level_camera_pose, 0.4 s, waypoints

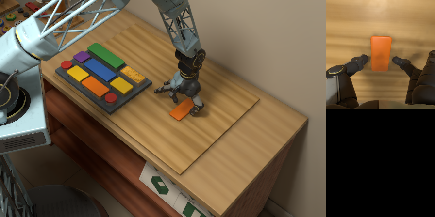R 106 1200 1069, -2 100 2, -73 -3 68, 66, tips 0 -46 171, 30 125 157, 0 44 174, -30 125 157. Base. Camera 1243, 1 75 66, 100 -2 0
R526800517498600502427497568066t500500500i500500500m500500500r500500500 B500500500

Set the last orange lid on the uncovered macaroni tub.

R526803517498600502427497568066t500500499m500499499r500501500
